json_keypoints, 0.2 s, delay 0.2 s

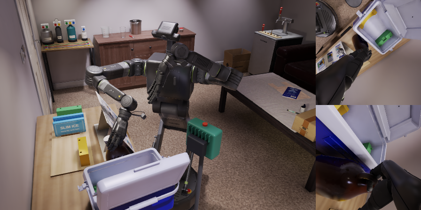R 562 -142 982, 20 -51 -84, 89 45 -6, 71, tips 16 -23 119, 19 33 94, 4 93 125, -12 94 121, -27 94 107. L 529 14 1325, 61 -78 -13, 9 -10 99, 30, tips 55 -104 75, 27 -144 97, 5 -154 102, -18 -145 97, -40 -123 85. Base. Camera 1522 404 1817, -83 -27 -49, -31 95 0
{"right": {"points": [538.2, -80.9, 1083.1, 521.2, -162.1, 985.2, 602.2, -121.6, 979.6], "thumb": [15.8, -22.7, 118.8], "index": [19.1, 32.6, 94.5], "middle": [3.8, 93.5, 125.1], "ring": [-12.3, 93.6, 121.5], "little": [-27.3, 94.2, 107.3]}, "left": {"points": [455.1, 108.0, 1341.2, 530.7, 11.9, 1349.8, 526.4, 17.0, 1300.4], "thumb": [55.4, -103.9, 74.6], "index": [26.6, -143.7, 96.8], "middle": [4.7, -153.7, 101.7], "ring": [-17.7, -145.2, 97.2], "little": [-39.6, -122.8, 85.3]}, "base": [0.0, 0.0, 0.000]}

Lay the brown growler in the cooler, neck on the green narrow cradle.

{"right": {"points": [570.7, -123.6, 1088.3, 551.3, -199.2, 987.1, 629.3, -158.8, 980.3], "thumb": [15.8, -22.7, 118.6], "index": [20.5, 26.1, 92.5], "middle": [3.7, 93.6, 125.1], "ring": [-12.2, 93.5, 121.5], "little": [-27.6, 95.5, 107.2]}, "left": {"points": [452.6, 92.2, 1251.5, 527.5, -4.4, 1259.8, 523.2, 0.8, 1210.6], "thumb": [55.6, -104.2, 74.8], "index": [26.5, -143.9, 96.6], "middle": [4.8, -153.7, 101.6], "ring": [-17.8, -145.0, 97.3], "little": [-39.5, -122.4, 86.2]}, "base": [0.1, 0.0, 0.000]}
